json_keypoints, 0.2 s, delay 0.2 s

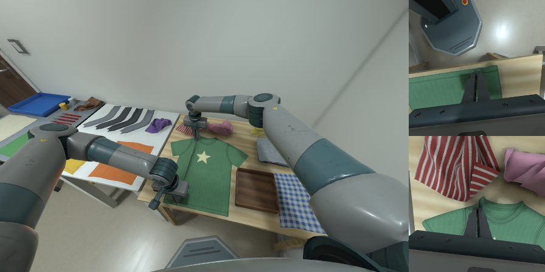R 721 -25 15, 0 0 -100, -31 -95 0, 4. L 360 92 15, 0 0 -100, 32 95 0, 4. Base. Camera 135 -9 661, 68 -8 -73, -11 -99 0
{"right": {"points": [721.1, -24.9, 134.5, 724.5, -13.8, 14.5, 717.0, -36.3, 14.5]}, "left": {"points": [359.6, 92.2, 134.6, 363.5, 103.1, 14.6, 355.9, 80.4, 14.7]}, "base": [0.0, 0.0, 0.000]}

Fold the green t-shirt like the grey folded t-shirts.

{"right": {"points": [721.7, -24.7, 156.1, 725.0, -13.6, 36.0, 717.5, -36.2, 36.1]}, "left": {"points": [361.4, 94.1, 158.2, 365.1, 105.2, 38.2, 357.6, 82.6, 38.3]}}
